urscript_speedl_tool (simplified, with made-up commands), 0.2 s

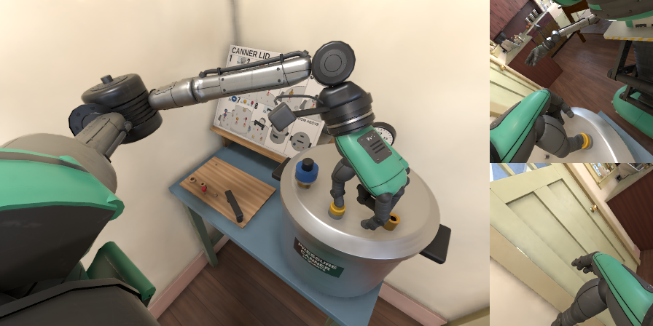R 550 324 -113, 41 16 90, 91 -6 -41, 96, tips 15 -12 123, 21 106 124, 4 106 125, -13 107 122, -28 104 102. L 151 306 199, 0 100 1, -56 0 83, 20, tips 15 -22 124, 15 -71 125, 6 -43 74, -10 -40 66, -21 -39 59. Base. Head 38 38. Camera 606, -5 68 73, 100 7 0

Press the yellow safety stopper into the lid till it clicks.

right: speedl(in_tool([0.000, 0.000, 0.000, 0.00, 0.00, 0.00]), a=5)
right: rq_move(0)
right: set_thumb([0.000, 0.000, 0.000])
right: set_index([0.000, 0.000, 0.000])
right: set_middle([0.000, 0.000, 0.000])
right: set_ring([0.000, 0.000, 0.000])
right: set_little([0.000, 0.000, 0.000])
left: speedl(in_tool([0.002, -0.002, 0.028, 0.00, 0.00, 0.00]), a=5)
left: rq_move(202)
left: set_thumb([0.000, 0.000, 0.000])
left: set_index([0.000, 0.000, 0.000])
left: set_middle([0.000, 0.000, 0.000])
left: set_ring([0.000, 0.000, 0.000])
left: set_little([0.000, 0.000, 0.000])
set_base([0.000, 0.000, 0.00])
set_head([0.00, 0.00])
